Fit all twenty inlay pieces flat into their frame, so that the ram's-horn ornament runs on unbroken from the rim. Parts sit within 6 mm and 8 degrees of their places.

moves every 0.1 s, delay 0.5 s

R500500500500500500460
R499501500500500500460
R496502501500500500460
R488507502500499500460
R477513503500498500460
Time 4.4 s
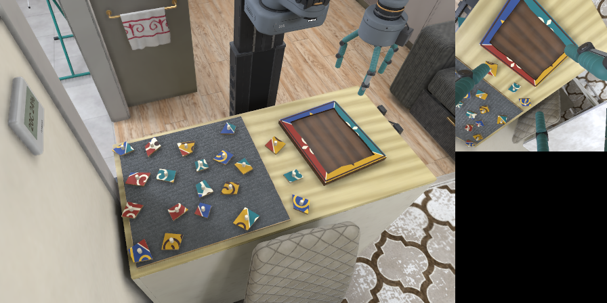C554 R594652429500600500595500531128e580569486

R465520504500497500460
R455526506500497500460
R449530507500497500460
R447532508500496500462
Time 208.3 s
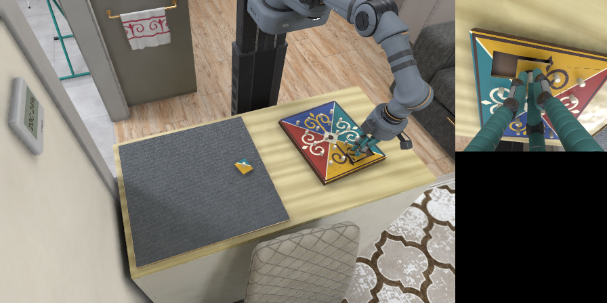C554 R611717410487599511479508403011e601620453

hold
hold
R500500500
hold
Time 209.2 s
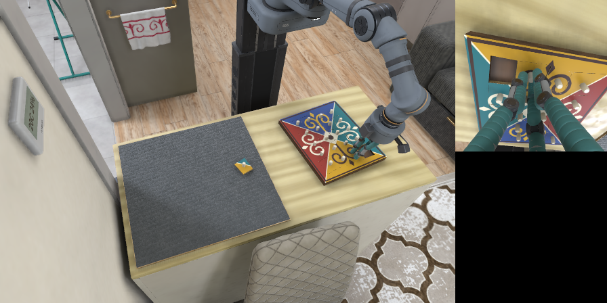C554 R611720410487599511478508403011e601623452

R500499500
R500496500500500500511
R499491500
R497486500500500500516
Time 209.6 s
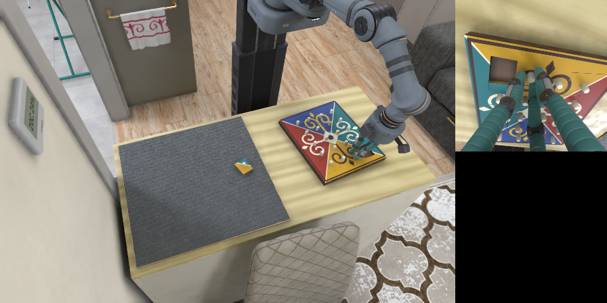C554 R611720410487599511478508403018e601623452

R488483499500499500500
R477483498499498499500
R462485496499497498500
R449489496499496498500
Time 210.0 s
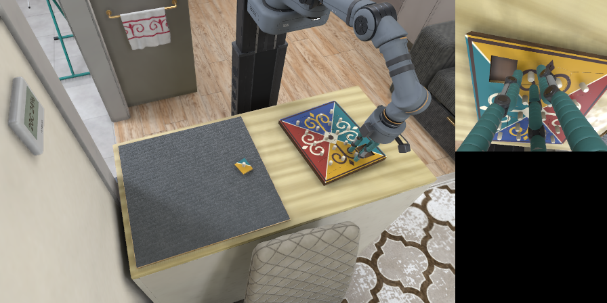C554 R611718410487599511478508403030e601621452

R438494494499496498500
R435498494499496497500
R434500494499495497500
R434500494499495498500
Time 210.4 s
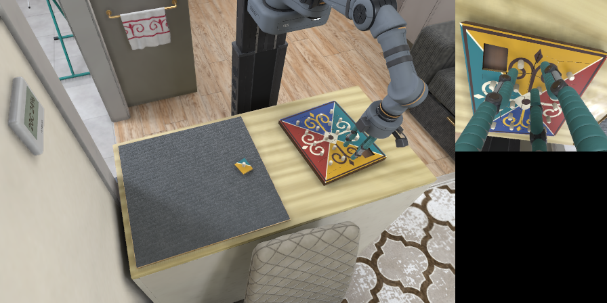C554 R602711409488599509481507402045e595612453

R435500494498495498500
R434500494498495498500
R434501494498495498500
R434503494498495498500
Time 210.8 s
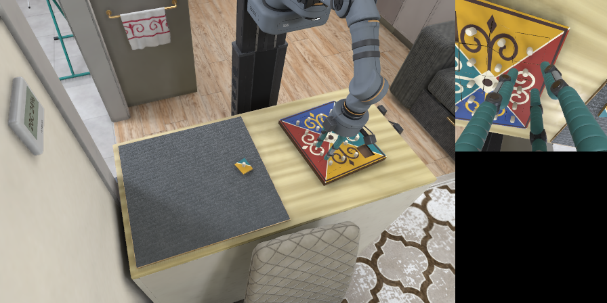C554 R574710407492599506488506401045e577604451

R435506494498495498500
R437508494498495497500
R446508495498496498500
R457507496498497499500
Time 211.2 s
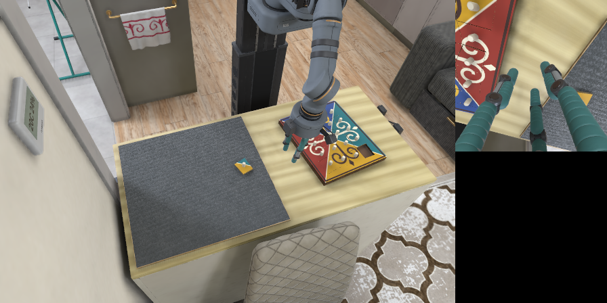C554 R546710404495600503496503400045e558603449

R474505497499498499500
R487503498
R496501499
hold
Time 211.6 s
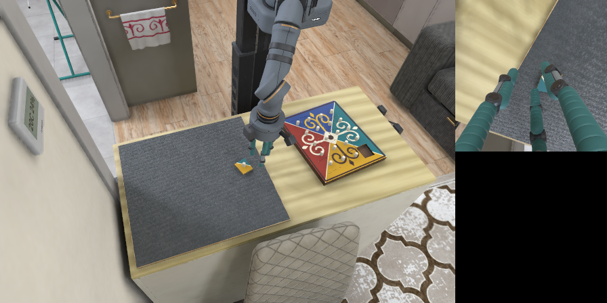C554 R520713402499600501503501400045e538608448

R500500500
hold
R500500500500500500491
R500503500
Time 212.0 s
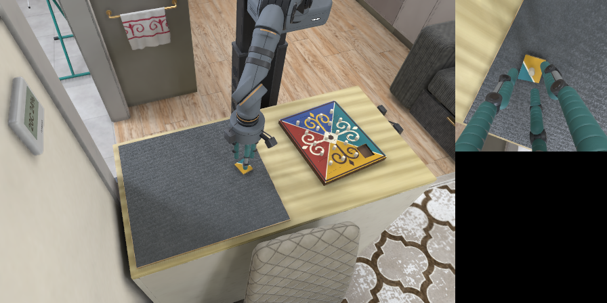C554 R512715401500600500505500400045e532611448

R500507500500499500482
R500512500
R500514500500500500484
R500513500
R500509499
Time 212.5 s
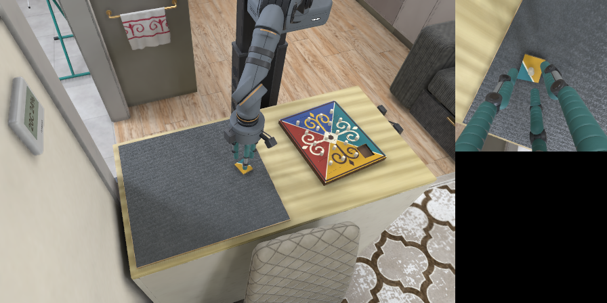C554 R512715401500600500505500400043e532611447

hold
R499501500
R499500500499500500483
R500500500
